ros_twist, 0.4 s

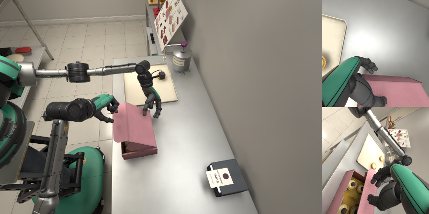R 485 4 200, 38 -7 -92, 21 98 1, 26, tips 15 26 124, 24 67 125, 6 67 125, -10 40 66, -22 39 60. L 642 64 80, -33 -78 -53, -65 -22 73, 68, tips 15 -5 124, 24 -88 125, 7 -88 125, -10 -40 66, -21 -39 59. Base. Camera 602 -353 740, 12 56 -82, 99 -16 3

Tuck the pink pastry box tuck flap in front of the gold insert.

right_twist: {linear: {x: 0.001, y: 0.021, z: -0.023}, angular: {x: -0.01, y: 0.01, z: 0.02}}
right_gripper: {position: 0.026}
right_thumb: {thumb_x: 0.000, thumb_y: 0.000, thumb_z: 0.000}
right_index: {index_x: 0.000, index_y: 0.000, index_z: 0.000}
right_middle: {middle_x: 0.000, middle_y: 0.000, middle_z: 0.000}
right_ring: {ring_x: 0.000, ring_y: 0.000, ring_z: 0.000}
right_little: {little_x: 0.000, little_y: 0.000, little_z: 0.000}
left_twist: {linear: {x: 0.000, y: 0.000, z: 0.000}, angular: {x: 0.00, y: 0.00, z: 0.00}}
left_gripper: {position: 0.067}
left_thumb: {thumb_x: 0.000, thumb_y: 0.000, thumb_z: 0.000}
left_index: {index_x: 0.000, index_y: 0.000, index_z: 0.000}
left_middle: {middle_x: 0.000, middle_y: 0.000, middle_z: 0.000}
left_ring: {ring_x: 0.000, ring_y: 0.000, ring_z: 0.000}
left_little: {little_x: 0.000, little_y: 0.000, little_z: 0.000}
cmd_vel: {linear: {x: 0.000, y: 0.000}, angular: {z: 0.000}}
